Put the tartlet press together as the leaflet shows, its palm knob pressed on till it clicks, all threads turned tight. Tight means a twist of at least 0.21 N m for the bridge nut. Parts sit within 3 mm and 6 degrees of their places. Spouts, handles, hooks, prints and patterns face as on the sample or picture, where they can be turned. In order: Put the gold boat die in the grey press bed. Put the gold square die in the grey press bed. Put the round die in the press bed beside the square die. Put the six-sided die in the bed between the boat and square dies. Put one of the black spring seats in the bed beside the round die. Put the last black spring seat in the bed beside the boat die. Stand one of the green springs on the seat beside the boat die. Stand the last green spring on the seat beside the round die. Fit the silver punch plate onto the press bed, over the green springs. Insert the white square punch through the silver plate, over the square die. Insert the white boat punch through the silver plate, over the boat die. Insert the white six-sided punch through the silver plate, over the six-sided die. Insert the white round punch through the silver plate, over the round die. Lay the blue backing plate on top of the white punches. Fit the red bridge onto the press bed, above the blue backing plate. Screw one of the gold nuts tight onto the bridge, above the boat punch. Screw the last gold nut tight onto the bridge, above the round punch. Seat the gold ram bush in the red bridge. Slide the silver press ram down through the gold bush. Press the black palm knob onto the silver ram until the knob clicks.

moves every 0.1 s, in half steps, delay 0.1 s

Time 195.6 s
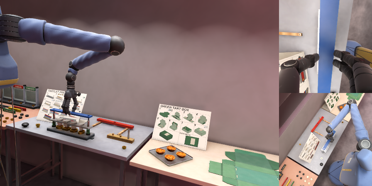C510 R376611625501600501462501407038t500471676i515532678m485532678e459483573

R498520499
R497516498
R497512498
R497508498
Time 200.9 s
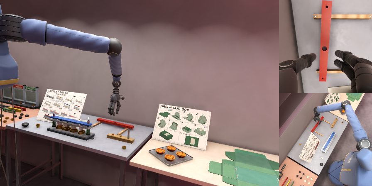C510 R455626687499600500457500410054t500461676i515537678m485537678e453485590

R498540499
R495518497501500498500
hold
hold
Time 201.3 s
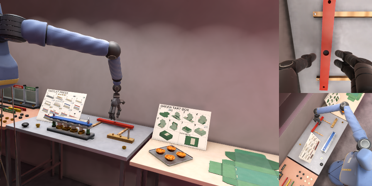C510 R456634687500600500457500410054t500462676i515537678m485537678e451490593

hold
R497514498t500503500i500497500m500497500e492512514
R497532498t500506499i500495499m500495499e487518522
R497540498t500502500i500497500m500497500
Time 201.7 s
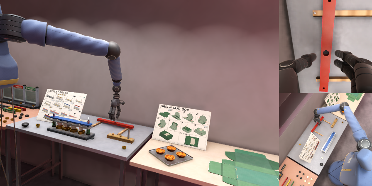C510 R456637687500600501457501410051t500463676i515536678m485536678e451490594

R498540499t500507499i500494499m500494499
R498530496t500499501i500500501m500500501
R498518496
R497506498
